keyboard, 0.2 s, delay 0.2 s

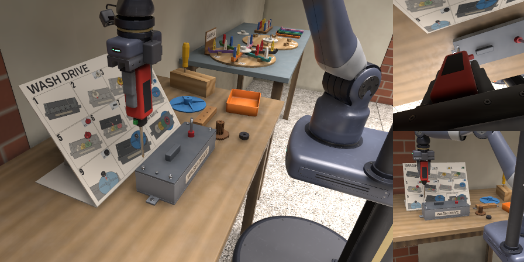R -105 241 534, -1 100 2, 41 -1 91, 42. Base. Camera 493, 2 51 86, 100 -4 0

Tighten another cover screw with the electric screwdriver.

> r1 x10
